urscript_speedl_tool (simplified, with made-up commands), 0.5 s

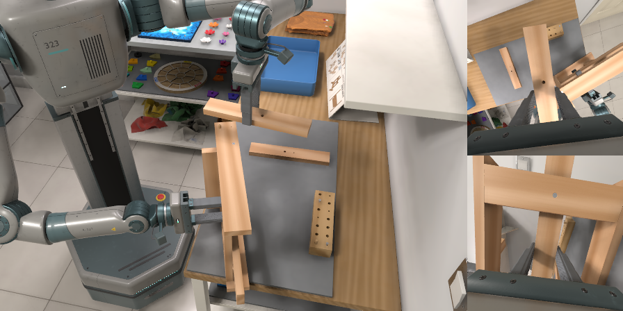R -8 869 666, 99 0 11, 0 100 0, 50. L 38 657 812, 1 100 3, -35 3 -94, 50. Base. Camera 1818, -1 71 71, 100 1 0

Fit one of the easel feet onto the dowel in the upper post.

right: speedl(in_tool([0.000, 0.000, 0.000, 0.00, 0.00, 0.00]), a=5)
right: rq_move(176)
left: speedl(in_tool([-0.115, 0.061, 0.004, -0.05, -0.02, -0.69]), a=5)
left: rq_move(177)
set_base([0.000, 0.000, 0.000])
